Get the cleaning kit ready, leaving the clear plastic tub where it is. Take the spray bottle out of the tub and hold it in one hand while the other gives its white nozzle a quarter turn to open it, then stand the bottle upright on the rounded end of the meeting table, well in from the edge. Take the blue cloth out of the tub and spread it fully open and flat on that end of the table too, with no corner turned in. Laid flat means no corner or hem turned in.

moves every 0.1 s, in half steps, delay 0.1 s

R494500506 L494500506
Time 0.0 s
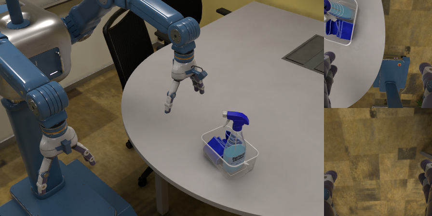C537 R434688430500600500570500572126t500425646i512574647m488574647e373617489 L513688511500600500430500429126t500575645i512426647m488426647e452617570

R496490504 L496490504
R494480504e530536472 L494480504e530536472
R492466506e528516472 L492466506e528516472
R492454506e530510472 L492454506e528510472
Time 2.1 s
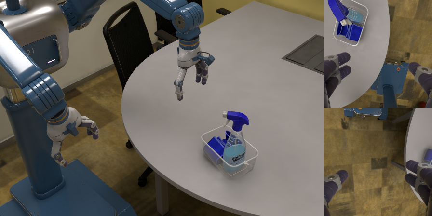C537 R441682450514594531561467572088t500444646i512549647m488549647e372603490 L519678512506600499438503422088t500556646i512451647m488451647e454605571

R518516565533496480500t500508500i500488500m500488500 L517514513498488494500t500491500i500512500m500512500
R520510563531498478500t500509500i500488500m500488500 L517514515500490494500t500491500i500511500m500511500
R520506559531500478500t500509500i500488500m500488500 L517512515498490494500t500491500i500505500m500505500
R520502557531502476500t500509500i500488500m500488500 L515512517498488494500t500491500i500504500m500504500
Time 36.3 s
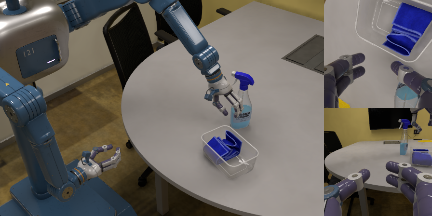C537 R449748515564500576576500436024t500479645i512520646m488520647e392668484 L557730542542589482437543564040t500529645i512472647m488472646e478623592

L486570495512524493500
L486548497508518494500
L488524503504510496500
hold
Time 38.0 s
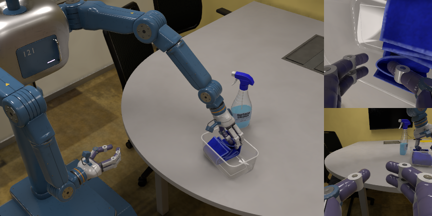C537 R448748515564500576576500436024t500479645i512520646m488520647e392668484 L562761536541589481451540577029t500524645i512477647m488477646e480654579

L491532511502500504500
L483522513
hold
hold
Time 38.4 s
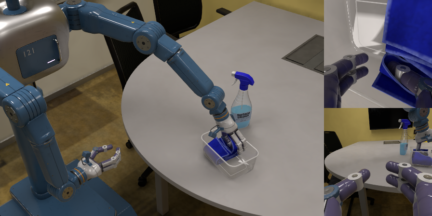C537 R449748514564500576576500436024t500479645i512520646m488520647e392668484 L565765535541589481451540577030t500524645i512477647m488477646e480663578

L471512520
hold
hold
hold
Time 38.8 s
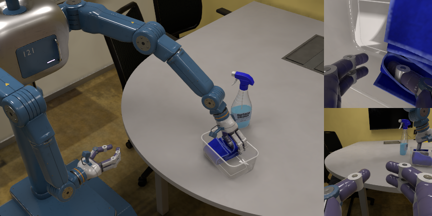C537 R448748515564500577577500436024t500479645i512520646m488520647e392668484 L565765534542589481451540577030t500524646i512477647m488477646e480663578

Rt500494500i500506500m500506500 Lt500495500i500505500m500504500
Rt500492500i500508500m500508500
Lt500495500i500505500m500504500
Lt500495500i500505500m500504500
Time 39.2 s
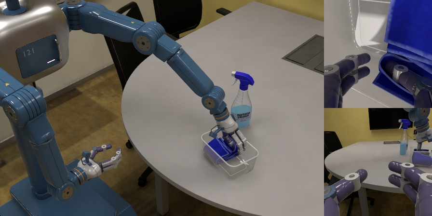C537 R448748515564500577576500436035t500473645i512526647m488526647e392668484 L565765534542589480451540577022t500520646i512481647m488480646e480663578

Lt500495500i500505500m500504500
Lt500495500i500505500m500504500
Lt500495500i500506500m500504500
Lt500495500i500506500m500504500
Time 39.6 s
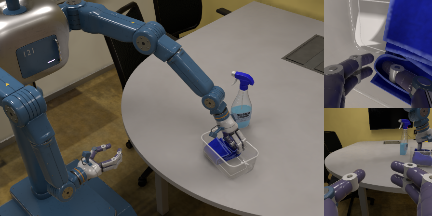C537 R449748515564500577576500436039t500471645i512528647m488528647e392668484 L566765534542589480451540577012t500515646i512486647m488485646e480663578

Lt500495500i500506500m500504501
Lt500495500i500506500m500504501
Lt500495500i500506500m500505500
Lt500495500i500506500m500506500
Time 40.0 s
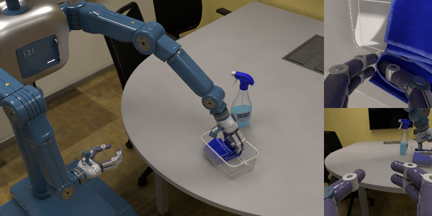C537 R449748515564500577577500436039t500471645i512528647m488528647e392668484 L566765534542589480451540577001t500509646i512493647m488489647e480663578

Lt500494499i500507499m500506499
Lt500493499m500506499
Lt500497499i500504498m500507499
Lm500507499
Lt500495498i500506498m500503499
Lt500482491i500515493m500511494
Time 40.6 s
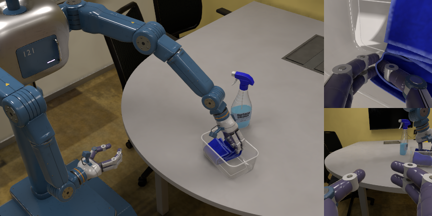C537 R449748515564500577577500436039t500471645i512528647m488528647e392668484 L566765534542589480451540577000t500508647i512494648m488493648e480663578

Lt500471482i500524487m500520488
Lt500464474i500530481m500527483
L469510520t500465475i500530482
L471494520
L475474518502498504500t500466476
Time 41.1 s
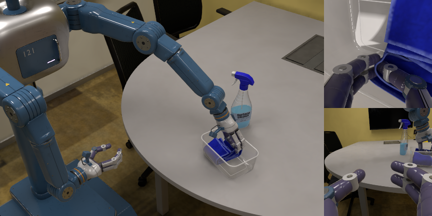C537 R449748515564500576576500436039t500471645i512528647m488528647e392668484 L565764534542589480451540577000t500506646i512496648m488495646e480663578

L477454516502496502500
L477438516502492504500
L475424514500482506500
L467422516499474508500
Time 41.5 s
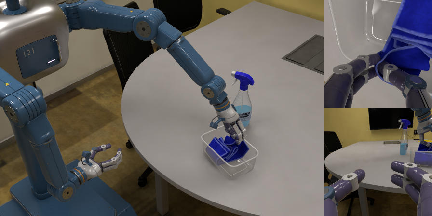C537 R449748515564500577577500436039t500471645i512528647m488528647e392668484 L565751534543588481448541575000t500506646i512496648m488495646e480651579

L461426519497468510500
L463422516497464510500
L467418514497462510500
L467420512497462508500
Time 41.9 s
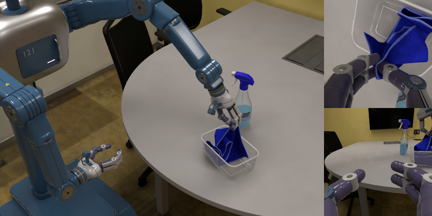C537 R449748515564500577577500436039t500471645i512528647m488528647e392668484 L558734536540591488429540559000t500506646i512496647m488496646e478633581

L467422512497464508500
L469420512497464510500m500525485
L469418512497464510500
L469420510497464510500
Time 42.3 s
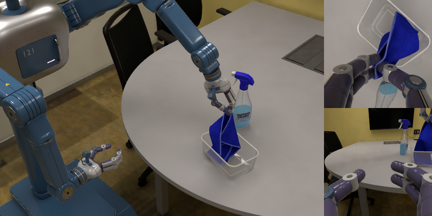C537 R449748515564500577577500436039t500471645i512528647m488528647e392668484 L552718537537593494414536536000t500505646i512496647m488496646e473619584

L467424510495464510500
L465424510495464510500
L463430512497464508500
L459440513497464508500
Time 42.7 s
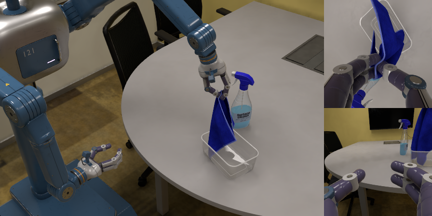C537 R449748515564500577577500436039t500471645i512528647m488528647e392668484 L545702538531595499405531511000t500505646i512496647m488496646e467609587

L453448511495464510500
L449458513495466510500
L445466516495466510500
L439472516495466510500
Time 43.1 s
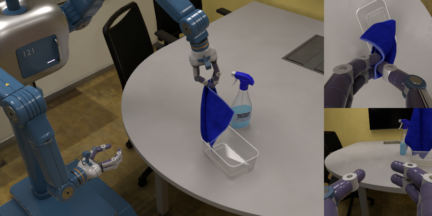C537 R449748514564500577577500436039t500471645i512528647m488528647e392668484 L535692540524597503404524484000t500505646i512496647m488496646e461601589

L433480516495464510500
L429488517497464508500
L423494517497464508500
L421500519495466510500
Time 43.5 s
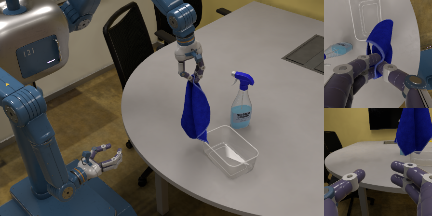C537 R449748515564500577577500436039t500471645i512528647m488528647e392668484 L520688543517598504411517459000t500505646i512496647m488496646e454594593

L419502519495466510500
L421504519495466510500
L419506519495466510500
L419510519495464510500
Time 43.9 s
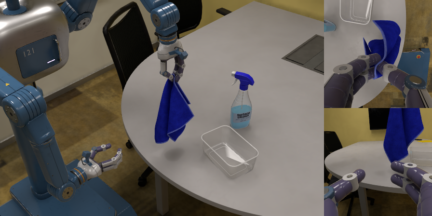C537 R449748515564500577577500436039t500471645i512528647m488528647e392668484 L502690546509600503423509436000t500505646i512496647m488496646e447587597

L425520517495466510500
L429532517495470510500
L449548513497478508500
L467564510496486504500
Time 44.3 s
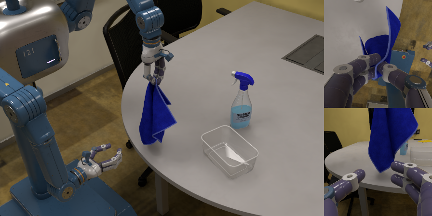C537 R448748515564500577577500436039t500471645i512528647m488528647e392668484 L486696549502600501440502420000t500505646i512496647m488496646e440584599

L484570507498494502500
L494570504
L498556504
L498540506
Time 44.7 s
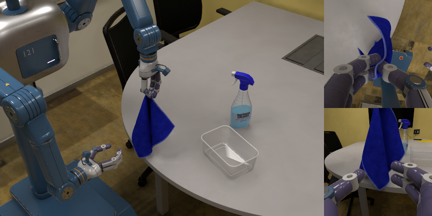C537 R449748514564500576576500436039t500471645i512528647m488528647e392668484 L484711549500600500444500417000t500505646i512496647m488496646e446588593

L498520506
hold
hold
hold
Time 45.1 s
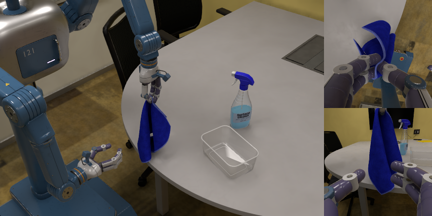C537 R449748515564500576576500436039t500471645i512528647m488528647e392668484 L484715549500600500444500417000t500505646i512496647m488496646e449591590

hold
L500498504
L500500506
hold
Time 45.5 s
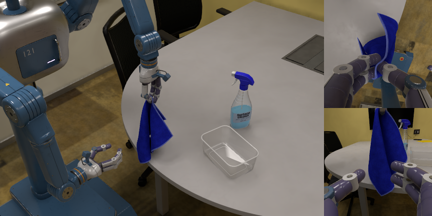C537 R449748515564500577577500436039t500471645i512528647m488528647e392668484 L484715549500600500443500418000t500505646i512496647m488496646e449591590

hold
hold
hold
hold
